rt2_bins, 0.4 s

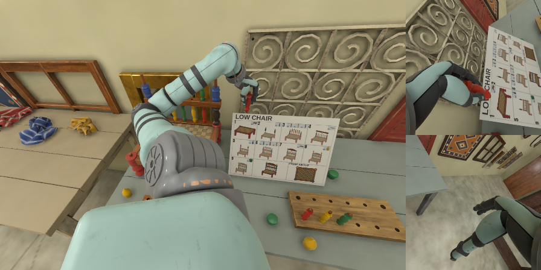R 534 -212 399, -1 0 -100, 100 0 -1, 81, tips 13 -10 103, 18 89 104, 3 90 105. L 264 586 362, 1 0 -100, -94 -33 -1, 13, tips 13 -28 105, 20 -53 105, 5 -53 105. Base. Head 81 43. Camera 42 84 711, 6 72 -69, 99 -15 -7

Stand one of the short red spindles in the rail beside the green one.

0 128 128 128 128 128 128 0 128 128 128 128 128 128 128 128 128 81 178 159 128 128 142 255 128 128 128 128 128 128 128 128 128 128 128 128 128 128
